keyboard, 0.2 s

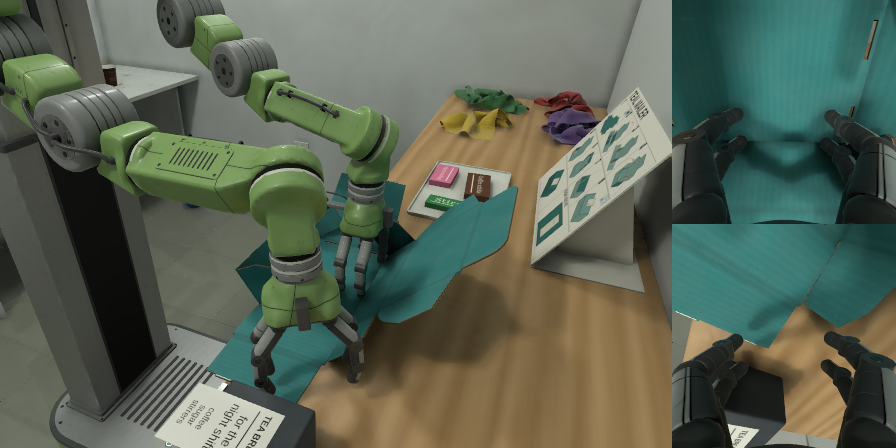R -25 471 421, 9 99 -10, 99 -7 14, 90, tips 18 -53 147, 18 53 147, -18 53 147, -18 -53 147. L 57 500 681, 1 100 -1, 40 0 92, 90, tips 19 53 146, 18 -54 146, -18 -53 147, -18 53 146. Base. Camera 1317, 1 51 86, 100 -2 0

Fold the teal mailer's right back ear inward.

R> d19 f8 s3 q7 x1 L> d1 x1
